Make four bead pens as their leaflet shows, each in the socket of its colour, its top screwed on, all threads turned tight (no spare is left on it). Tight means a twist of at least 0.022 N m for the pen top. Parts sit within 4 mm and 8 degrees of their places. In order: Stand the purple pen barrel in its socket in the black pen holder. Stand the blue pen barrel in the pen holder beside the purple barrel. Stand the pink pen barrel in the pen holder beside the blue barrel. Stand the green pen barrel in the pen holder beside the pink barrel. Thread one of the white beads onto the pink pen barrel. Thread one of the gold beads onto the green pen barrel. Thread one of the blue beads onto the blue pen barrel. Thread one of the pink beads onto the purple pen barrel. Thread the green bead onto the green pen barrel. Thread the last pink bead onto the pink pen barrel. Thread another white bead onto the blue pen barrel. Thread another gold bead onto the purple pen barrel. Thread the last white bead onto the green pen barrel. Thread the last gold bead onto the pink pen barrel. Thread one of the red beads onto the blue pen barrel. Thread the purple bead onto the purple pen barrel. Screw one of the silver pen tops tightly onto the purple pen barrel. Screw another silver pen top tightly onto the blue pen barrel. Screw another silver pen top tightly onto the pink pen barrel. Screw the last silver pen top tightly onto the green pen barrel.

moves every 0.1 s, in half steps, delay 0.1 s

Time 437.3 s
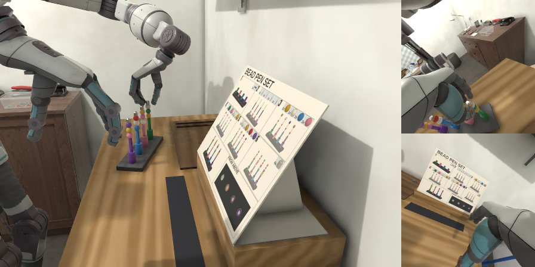C522 R446549373501600500600499499119t521486652i530630654m506630655e341475289 L450578528500600501598500520022t521463653i534421654m509421654e402490604

L499498504496396499500
L497500504496396499500e415492561
L497500504496394499500
L497500504498396498500
L495502503498400498500e410478552
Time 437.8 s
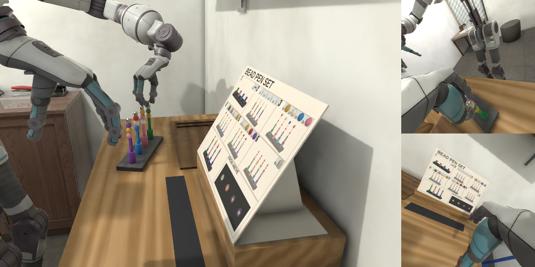C522 R446549373501600500600499499119t521486652i530630654m506630655e341475289 L450578528498600501541499591021t521463653i534422654m509421654e381488618

L498498502496404497500
L498498500496416497500
L498498500497428495500
L498500500499436496500
L496500499498440498500
